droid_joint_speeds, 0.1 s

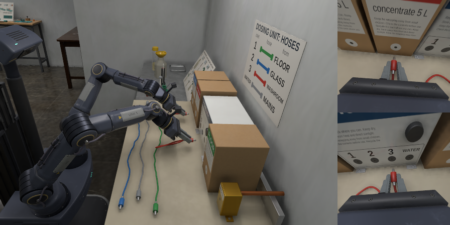R joints -24 42 15 70 -69 50 61, 668 6 906, 77 0 -64, 0 -100 0, 16. L joints 29 30 50 84 -73 42 41, 663 249 904, 78 1 -63, 1 -100 -1, 16. Torso joints 271. Base. Camera 528 -839 1537, 5 86 -50, 100 -3 4

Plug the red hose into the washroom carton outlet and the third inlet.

[-0.01, 0.05, -0.02, -0.03, -0.02, -0.02, 0.02, 1.00, -0.01, 0.02, -0.04, 0.02, -0.04, -0.05, 0.04, 1.00, 0.001, 0.000, 0.000, 0.00]
